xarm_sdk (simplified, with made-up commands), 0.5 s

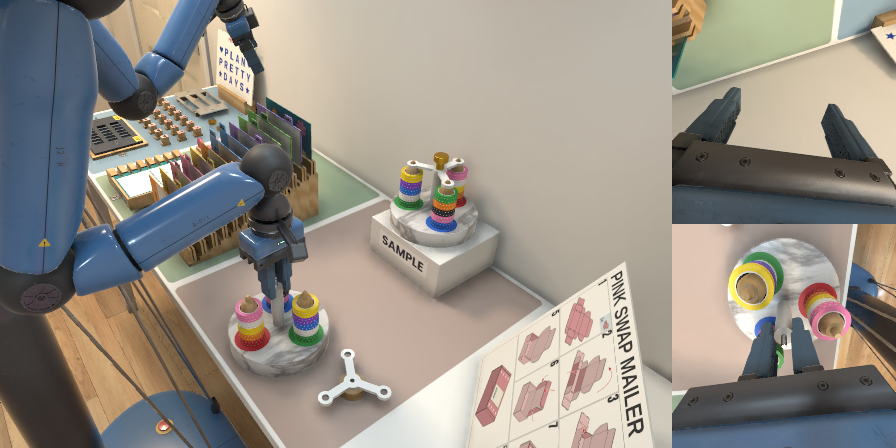R 262 -233 986, 0 0 -100, -100 -8 0, 21. L 574 349 1166, 44 11 -89, 36 89 29, 94. Base. Camera -50 -795 1573, 50 64 -58, 79 -61 1
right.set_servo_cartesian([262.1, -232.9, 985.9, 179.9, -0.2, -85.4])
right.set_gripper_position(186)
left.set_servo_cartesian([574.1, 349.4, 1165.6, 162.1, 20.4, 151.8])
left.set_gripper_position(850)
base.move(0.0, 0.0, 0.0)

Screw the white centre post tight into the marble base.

right.set_servo_cartesian([262.3, -232.9, 985.6, 179.9, -0.2, -148.4])
right.set_gripper_position(112)
left.set_servo_cartesian([574.2, 349.4, 1165.6, 162.1, 20.4, 151.8])
base.move(0.0, -0.1, 0.0)
